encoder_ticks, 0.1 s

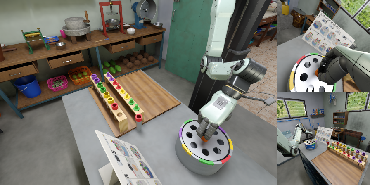R joints -57 17 105 -27 -95 40, 453 425 165, 0 1 -100, 99 13 0, 26, tips 20 32 148, 31 77 150, 8 79 150, -13 52 67. Torso joints 773. Camera 840 595 648, -32 -69 -65, -90 43 0
1403,2241,3246,1743,964,2504,26,20,32,148,31,77,150,8,79,150,-13,52,67,773

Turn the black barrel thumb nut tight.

1368,2290,3173,1644,868,2700,12,21,55,142,29,66,146,7,65,145,-13,52,67,773
